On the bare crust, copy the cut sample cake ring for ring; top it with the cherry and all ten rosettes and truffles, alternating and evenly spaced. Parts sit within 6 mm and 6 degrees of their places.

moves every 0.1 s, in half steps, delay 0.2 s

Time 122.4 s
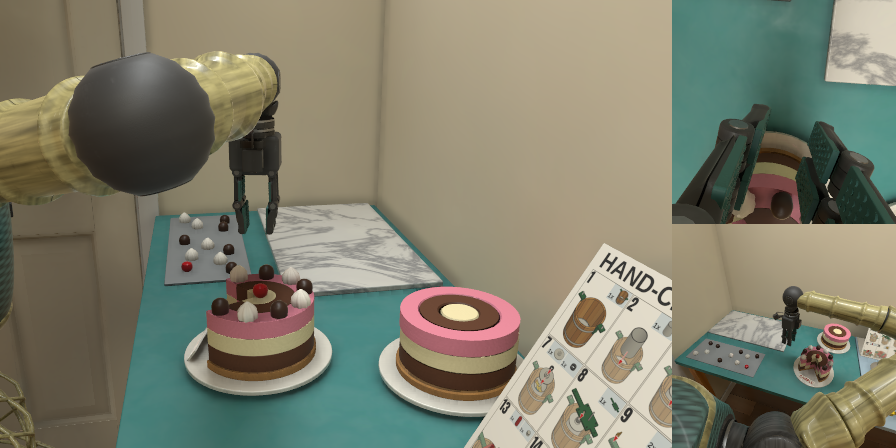C518 R462580501501600500600499500033e463517379

R419506578
R419508578e529458600
R420512576
R423528572
R427542569502502502500
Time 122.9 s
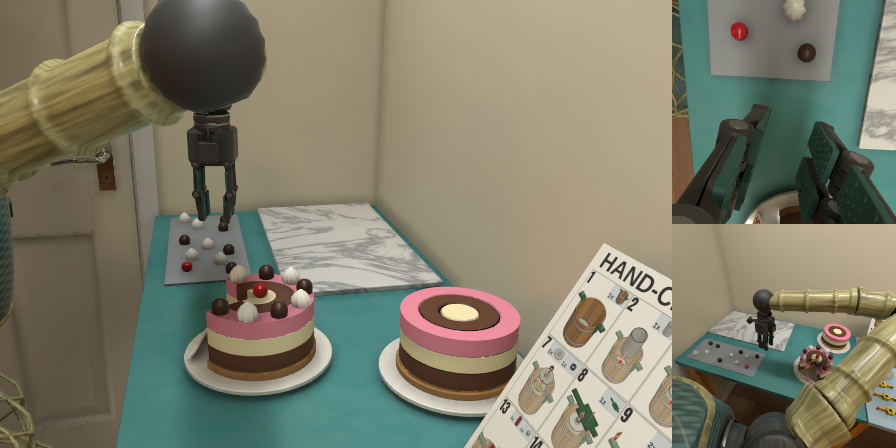C518 R443582520501600500600499499032e471504405

R439562559
R452576548e525514591
R468576530e524528566
R480566519e517528546
R488548510e511520529
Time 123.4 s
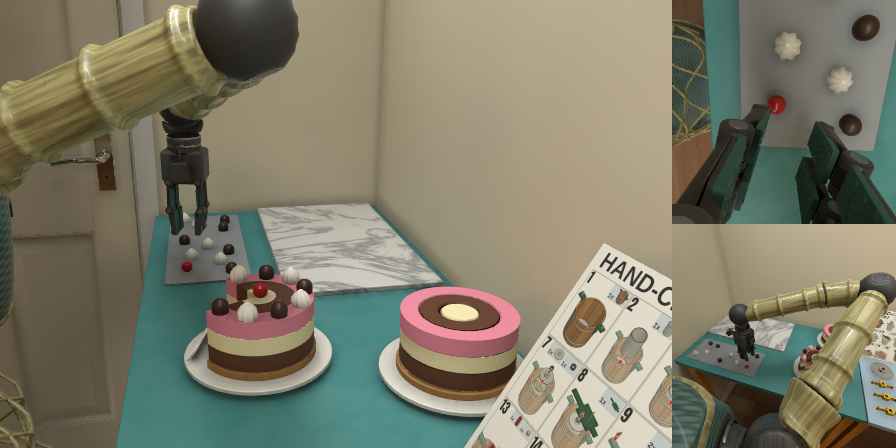C518 R429598534500600500600500498033e477502431

R493532505e507516516
R498516502
hold
hold
hold
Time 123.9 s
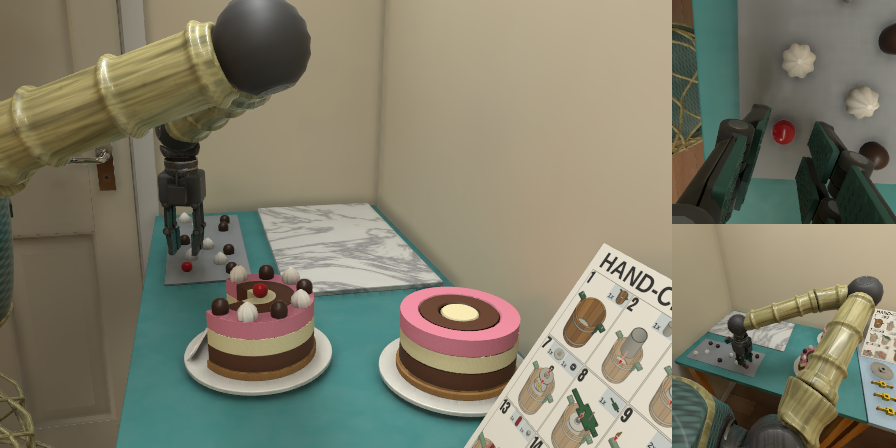C518 R427606535500600500600500498033e479506435

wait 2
R500500498
R502500498
hold
R500500500
hold
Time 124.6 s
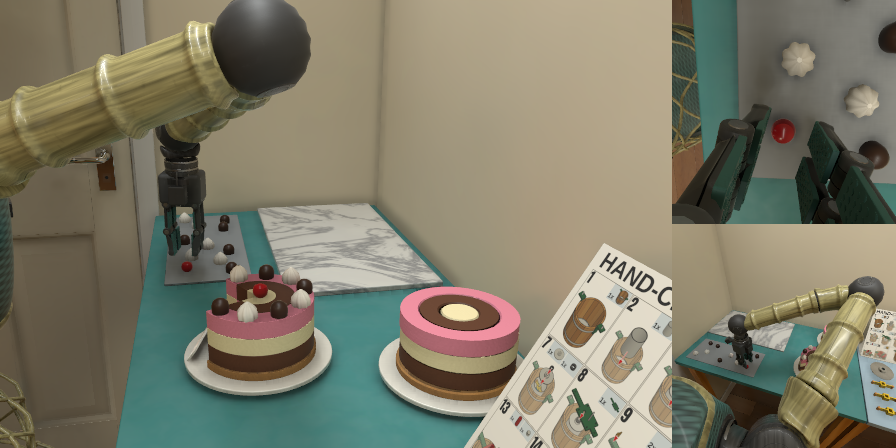C518 R428606535500600501600500498033e479506434

hold
R498514500
R498528498
R498534498
R498532500
R498526502
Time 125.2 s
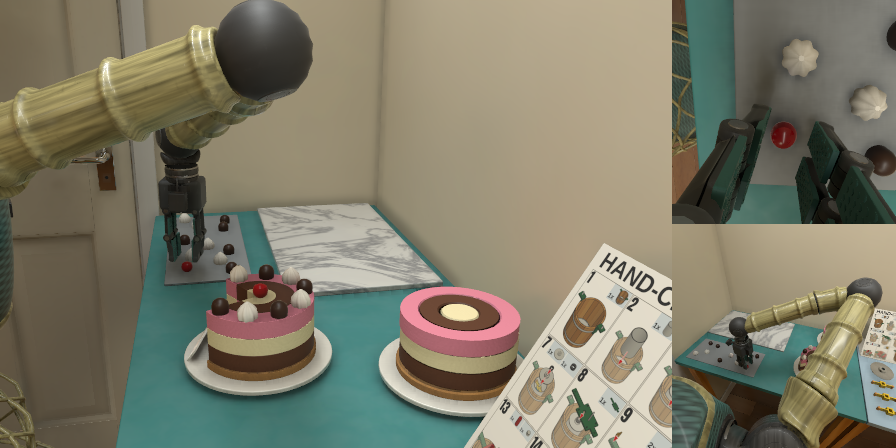C518 R428611534500600500600500498032e480508436

R500518502
R500508500
hold
R500500500500500500484
hold
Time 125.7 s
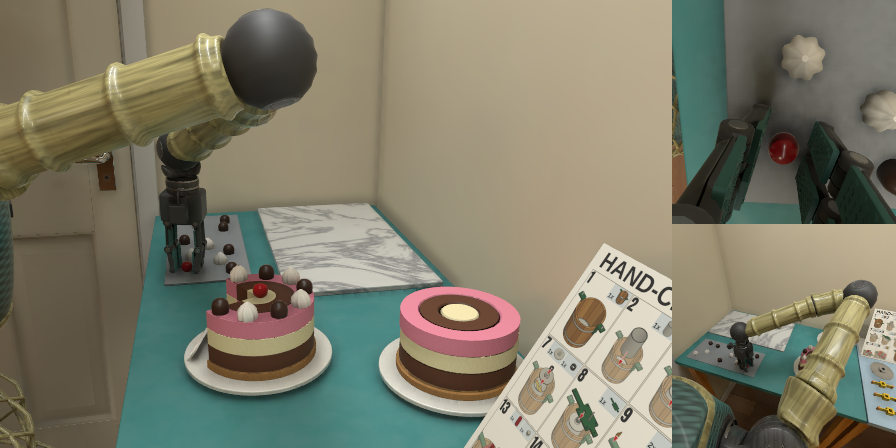C518 R427615534500600500600500498033e481510437

hold
R498500500500500498495
hold
hold
R502498498
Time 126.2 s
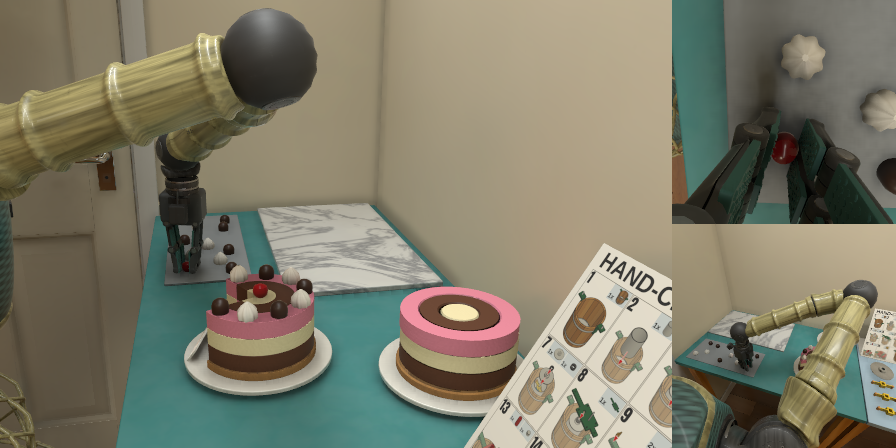C518 R427615534500600501600500498018e480510438

R514494491
R531490478
R552484461e493512423
R567480448e487516400
R577478440e480518392
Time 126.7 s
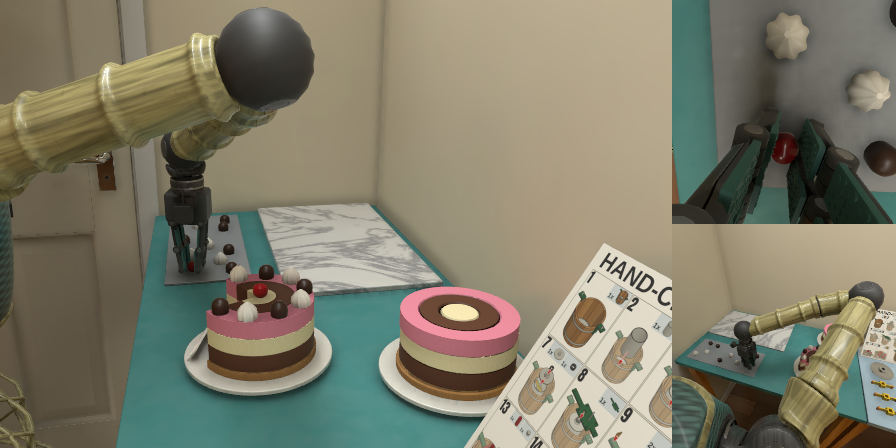C518 R434613530500600501600500498018e480511427

R581476439498500500500
R583474439
R583476439498500500500
R584476437
R584476437
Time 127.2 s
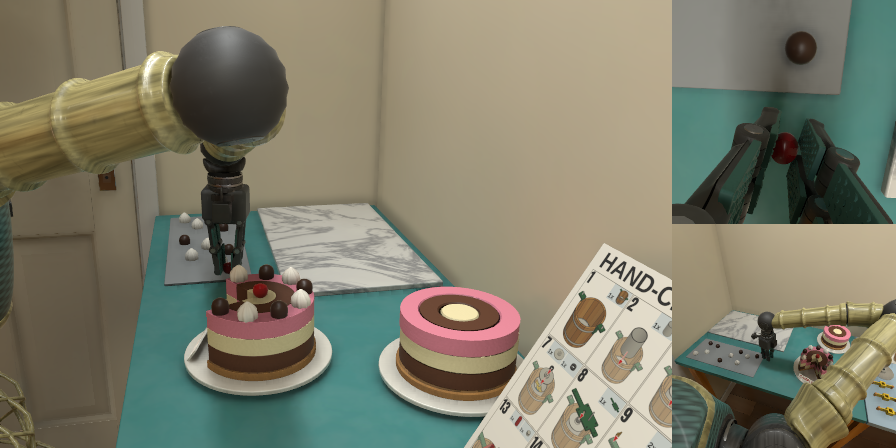C518 R458606511499600501600501498018e473516398

R583474439e468530424
R583474439
R584474437
R584474437
R583474439
